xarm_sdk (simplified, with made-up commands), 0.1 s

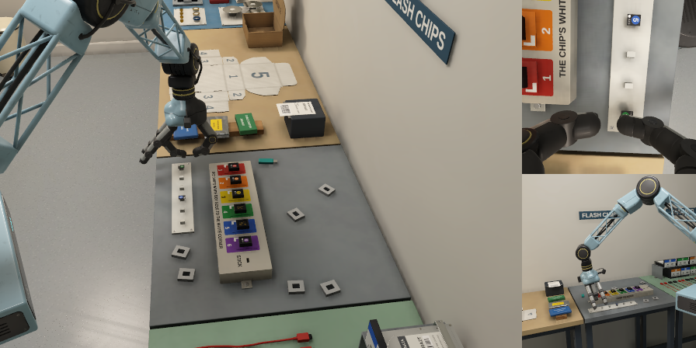R 646 313 62, -6 -16 -99, -93 37 0, 17, tips 0 -21 158, 30 124 157, 0 19 160, -30 123 159. Camera 258 -768 899, 39 68 -62, 87 -49 1
arm.set_servo_cartesian([645.6, 313.2, 62.3, -179.9, -9.7, -111.6])
arm.set_gripper_position(93)
arm.move_thumb(0.0, -21.3, 157.8)
arm.move_index(30.3, 124.4, 156.9)
arm.move_middle(0.0, 18.6, 160.4)
arm.move_ring(-30.3, 122.7, 158.8)

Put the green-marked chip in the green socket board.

arm.set_servo_cartesian([625.0, 330.3, 50.0, -180.0, -11.7, -111.5])
arm.set_gripper_position(95)
arm.move_thumb(0.0, -21.3, 157.9)
arm.move_index(30.3, 124.0, 157.4)
arm.move_middle(0.0, 18.1, 160.4)
arm.move_ring(-30.3, 124.9, 156.7)
